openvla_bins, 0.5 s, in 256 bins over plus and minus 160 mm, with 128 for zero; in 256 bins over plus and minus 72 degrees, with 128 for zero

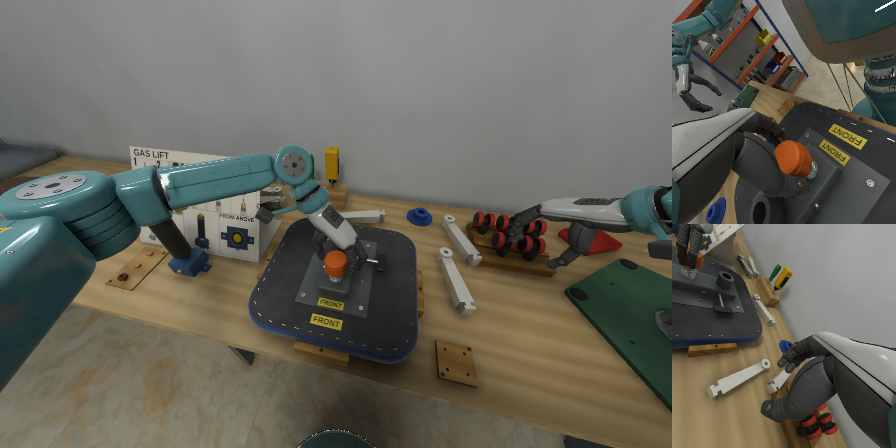R 378 46 426, 0 72 69, -38 -64 67, 54, tips 15 12 124, 24 81 126, 7 82 125. L 1 82 491, -1 72 70, -89 -33 32, 59, tips 16 -9 125, 25 -84 126, 6 -83 126. Base. Camera 1339, 0 -72 -69

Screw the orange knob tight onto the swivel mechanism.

128 128 128 128 128 128 144 128 128 128 128 128 128 128 128 128 127 128 128 128 72 75 167 127 127 128 127 128 128 128 128 128 128 128 128
